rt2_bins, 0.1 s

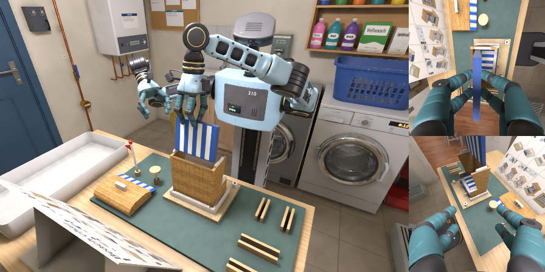R 402 -252 254, 35 66 -67, 88 -47 0, 68, tips 19 -42 131, 19 42 131, -19 42 131, -19 -42 131. L 515 -22 319, 16 0 -99, -99 0 -16, 7, tips 19 12 130, 19 -12 131, -19 -12 130, -19 12 131. Base. Camera 996 299 600, -75 -43 -50, -50 87 0

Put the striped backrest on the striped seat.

0 128 128 128 128 128 128 98 128 128 128 128 128 128 128 128 128 128 128 128 128 128 119 128 125 128 255 128 128 128 128 128 128 128 128 128 128 128 128 128 128 128
